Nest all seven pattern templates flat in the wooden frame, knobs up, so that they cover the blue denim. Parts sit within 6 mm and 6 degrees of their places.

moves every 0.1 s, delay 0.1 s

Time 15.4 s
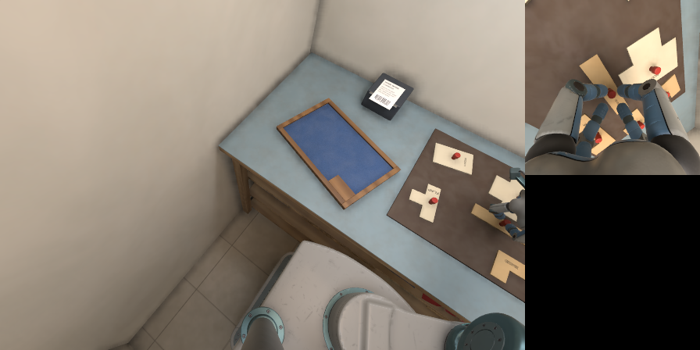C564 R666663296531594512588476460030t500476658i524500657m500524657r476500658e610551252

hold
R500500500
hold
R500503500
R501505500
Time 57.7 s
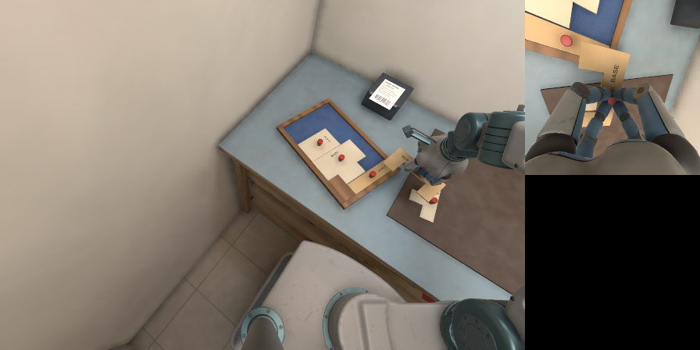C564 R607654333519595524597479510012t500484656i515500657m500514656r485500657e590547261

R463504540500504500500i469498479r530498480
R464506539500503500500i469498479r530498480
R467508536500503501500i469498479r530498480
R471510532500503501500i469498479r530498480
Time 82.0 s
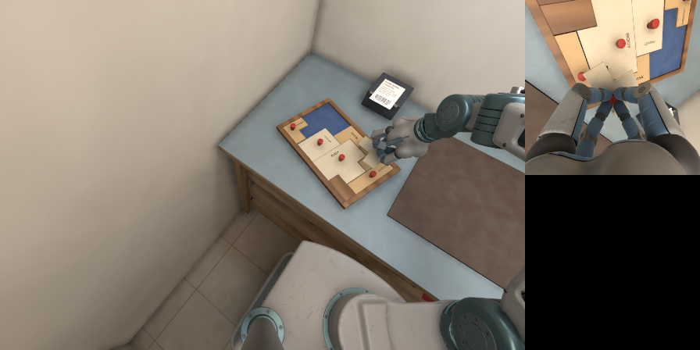C564 R582653348488594531545477586011t500485656i517500657m500515657r486500656e591550267

R457500537501508500500
R457502536501507500500e478512530
R457503536500507500500
R458505535500507500500
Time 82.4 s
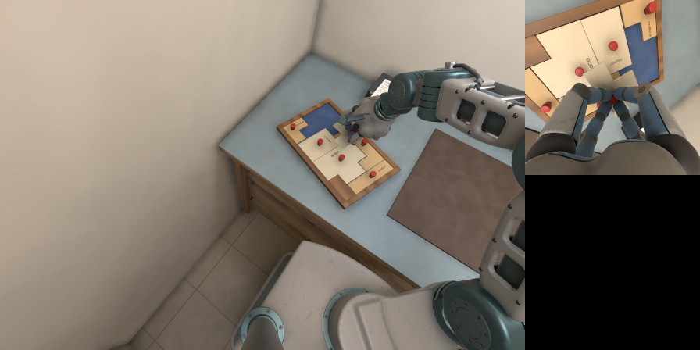C564 R562654366492595531556478580011t500485656i517500657m500515657r486500656e580556285

R461508534501507500500
R466511530501506500500
R474514523501505500500
R481517517500504500500
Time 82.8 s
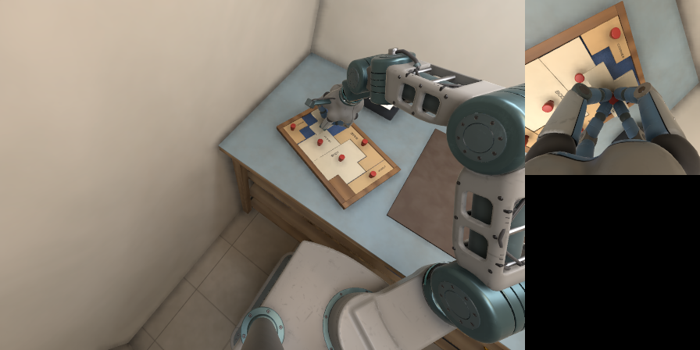C564 R549657377495595532562478575011t500485656i517500657m500515657r486500656e572560295

R490518509
R496517503
R500510500t500517491i470500481m499471481r524500485
R500504499t500513493i476500485m499476485r518500489
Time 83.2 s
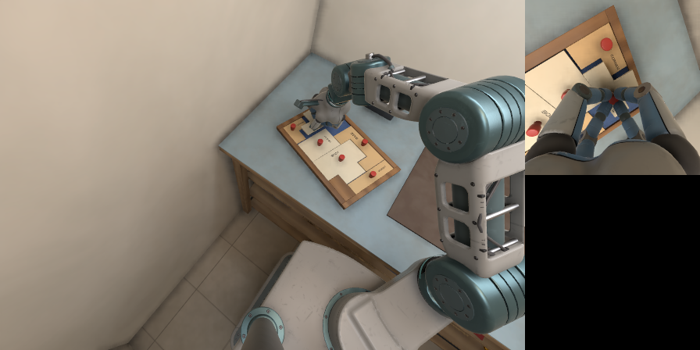C564 R545665381496595531564478574011t500485656i517500657m500515657r486500656e567565302

Rm499476486
Rt500514493m499476486
Rm499476486
R501502500
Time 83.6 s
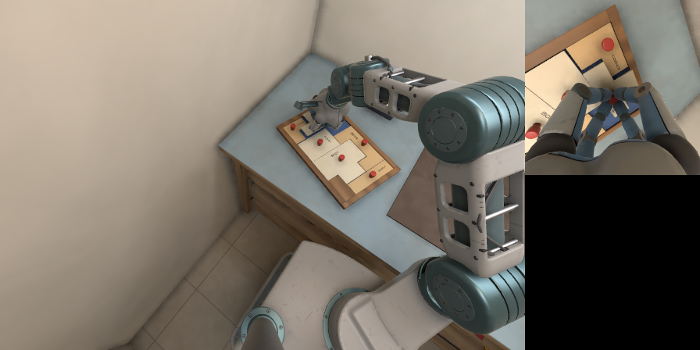C564 R545665381496595532564478574012t500485657i517500657m500516657r486500656e567565302

R500506500
R500507500
hold
R500502499
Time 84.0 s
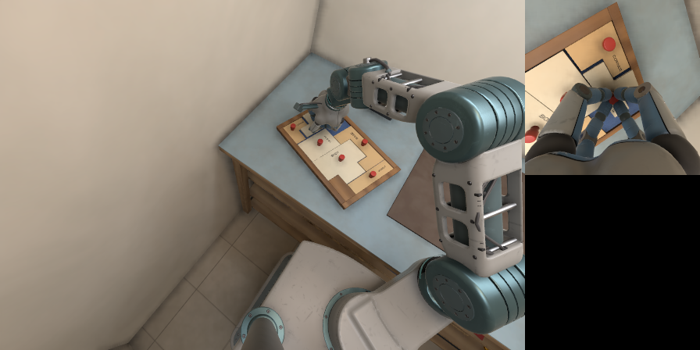C564 R545667381496595532564478574012t500485657i517500657m500516657r486500656e567566302

R500504499
R500505500
R500504500
R499502500m499476486r518500490
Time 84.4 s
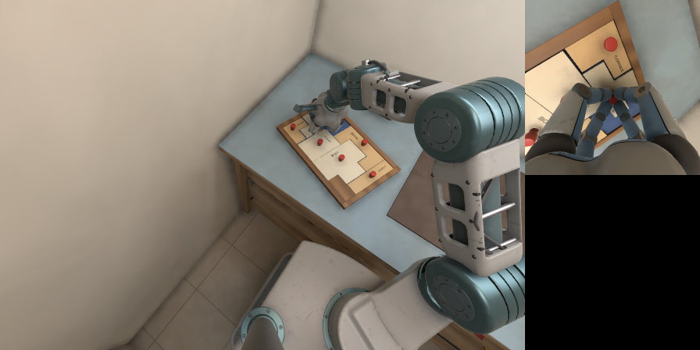C564 R545668381496595532564478574012t500485657i517500657m500516657r486500656e567567303

R498501499m499476486
Rm499476486
Rm499476485
Rm499476485
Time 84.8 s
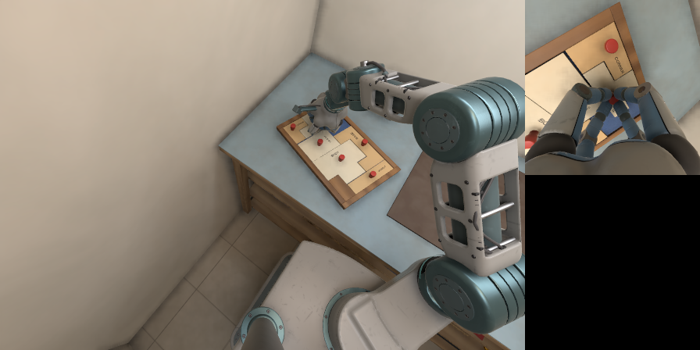C564 R545669380496595532564478574012t500485657i517500657m500516657r486500657e566567303

Rm499476485
Rm499476485
Rt500511495i481500490m499481490r514500493
Rt500504498i493500497m500494497r505500498
R499501500t500499500i501500500m500501500r499500500
Rt500497500i503500500m500503500r497500500
Rt500495500i505500500m500505500r495500500
Rt500492500i507500499m500507499r491500500
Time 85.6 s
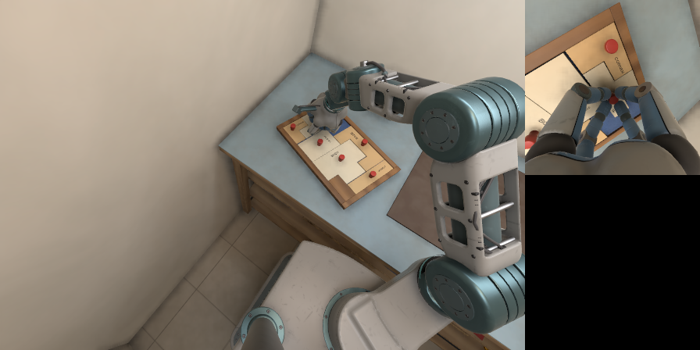C564 R544669381496595532564478574016t500483657i519500658m500518658r484500657e566567303

R500500500i505500499
Ri502500500m500504500
R501498500
R501489500
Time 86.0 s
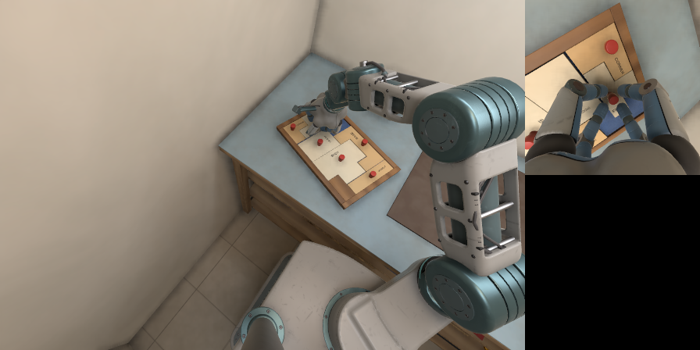C564 R544669381496595532564478574030t500476657i525500657m500524657r476500657e566567303

R504479498
R515474492503500500500
R529475486506500500500
R541479480508500501500e528484462
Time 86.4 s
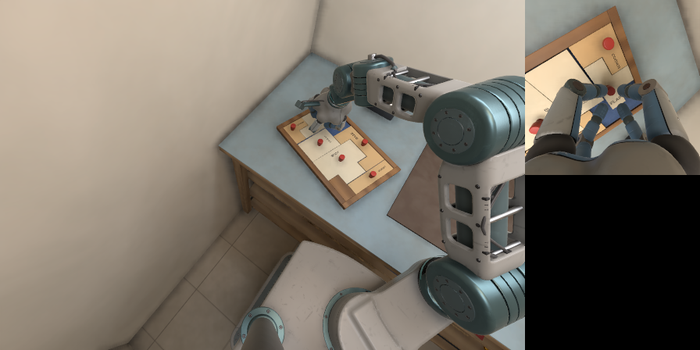C564 R547662379496594533564477573031t500475657i525500658m500525657r475500657e569563299

R547484478508500501500
R550488476508500501500
R550491477507500501500
R550493476506500501500
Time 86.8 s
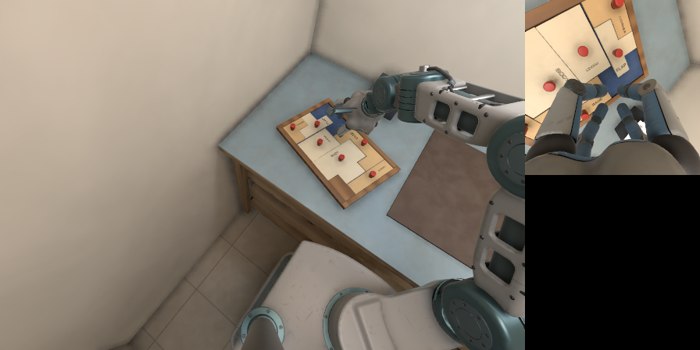C564 R566654371495589545564469570031t500475657i525500658m500525657r475500657e580556283

R551494476505500501500
R552495476505500501500
R552496477504500501500
R551497477504500500500
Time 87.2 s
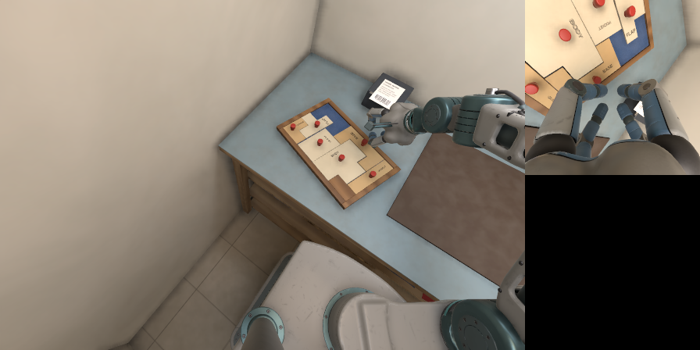C564 R587651361494585552565464567031t500475657i525500658m500525657r475500657e590552269

R551497476503500500500
R551498476502500500500
R551498476e521505481
R551499477501500501500
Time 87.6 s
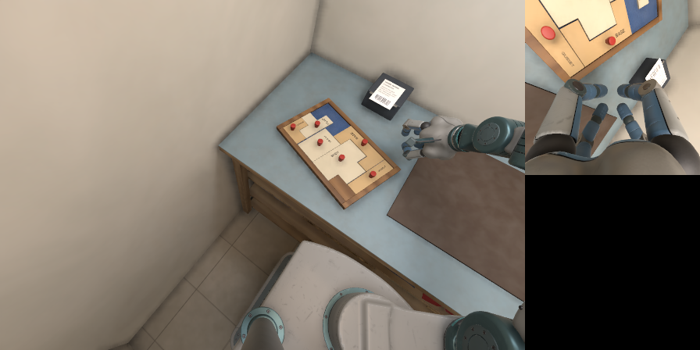C564 R609649350494583556565460565031t500475657i525500658m500525657r475500657e599551260

R551500476
R551501477500500500500
R551501477
R551500477498500500500
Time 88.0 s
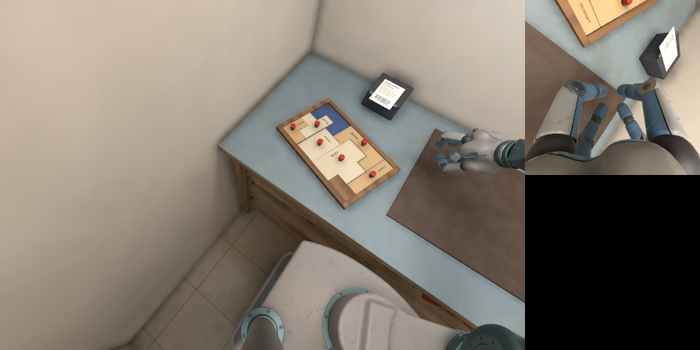C564 R630649340493582557565460565031t500475657i525500658m500525657r475500657e608553253

R551501476497500500500
R551502477497500499500
R551503477496500499500
R551503477495500499500e525516495
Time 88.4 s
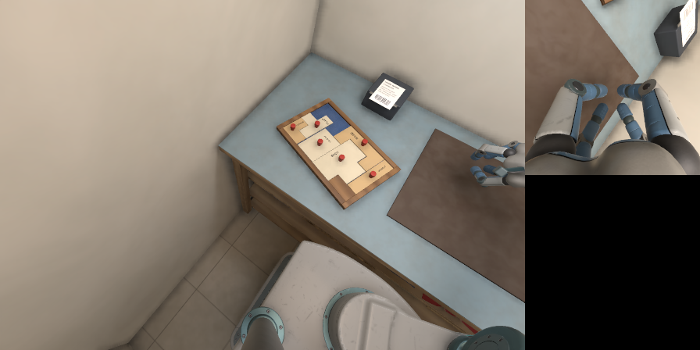C564 R654650329494584554564462567031t500475657i525500658m500525657r475500657e621558249

R551504478495501499500
R550504477495501499500
R550505478494500499500
R550507478493500499500
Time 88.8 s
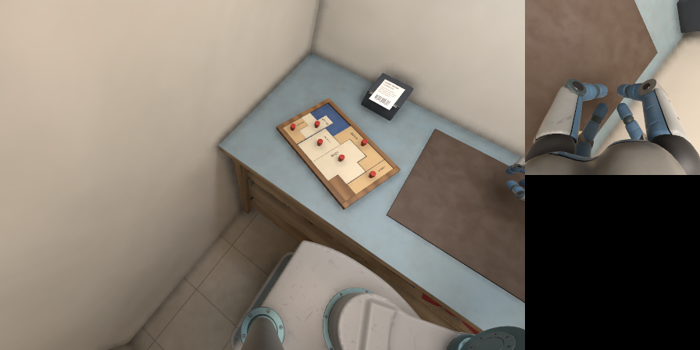C564 R676651319495588547564467569031t500475657i525500658m500525657r475500657e632566248

R550508478492501499500
R548509479491501499500
R546510481491500498500
R540511484492500498500
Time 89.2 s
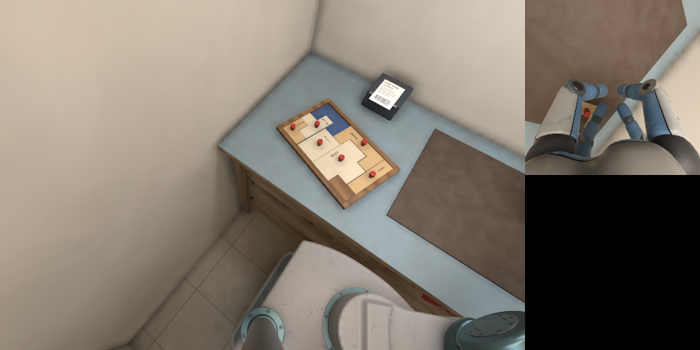C564 R694654310495592538564474572031t500475657i525500658m500525657r475500657e641574250

R534513486493501499500
R524515491494501499500
R516516495495500499500
R509510498
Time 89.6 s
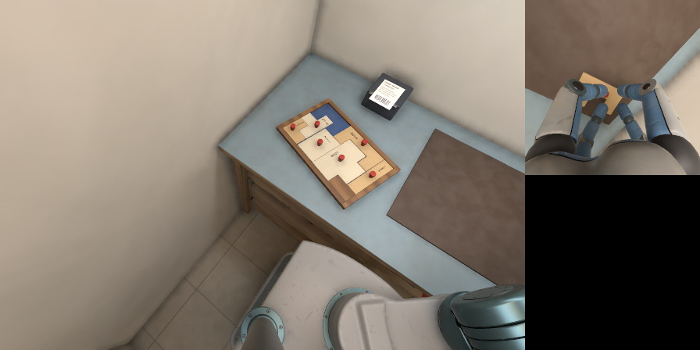C564 R708660303496596528564481574031t500475657i525500658m500525657r475500657e649587255

hold
hold
hold
hold
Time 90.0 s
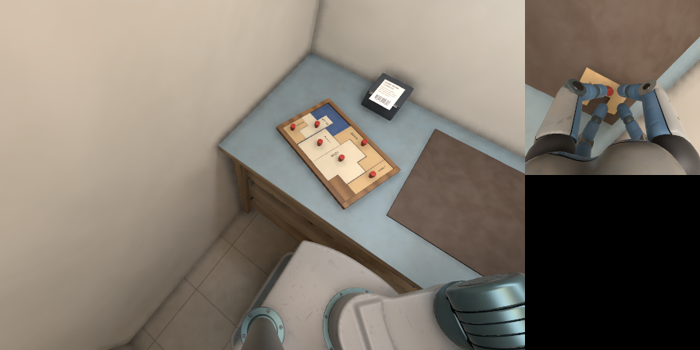C564 R710662303497597526563482575031t500475657i525500658m500525657r475500657e651591257

hold
R500510500
R500519500e501507495
R500520500e501509495
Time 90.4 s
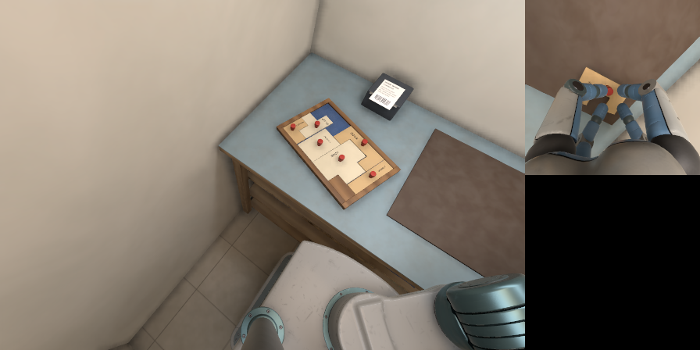C564 R710664303497597526563482575031t500475657i525500658m500525657r475500657e651592257

R501515500
R500508501
hold
hold
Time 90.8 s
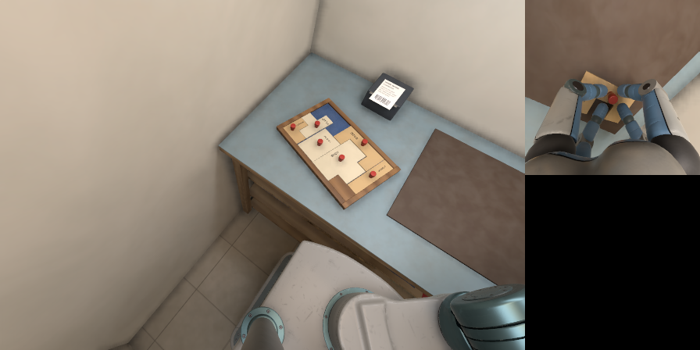C564 R710670303497597526563482575031t500475657i525500658m500525657r475500657e651595256

hold
hold
Rt500505500i495500500m500495500r504500500
hold
Ri495500500m500495500r504500500
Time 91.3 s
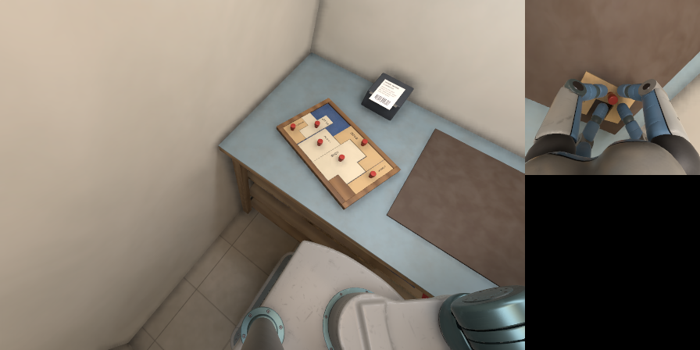C564 R710670303497597526563482575029t500476657i524500658m500524657r476500657e651595256

Rt500505500i494500500m500495500r504500500
Rt500505500i495500500m500495500r504500500
Rt500505500i494500500m500495500r504500500
Ri497500499m500498500r504500500
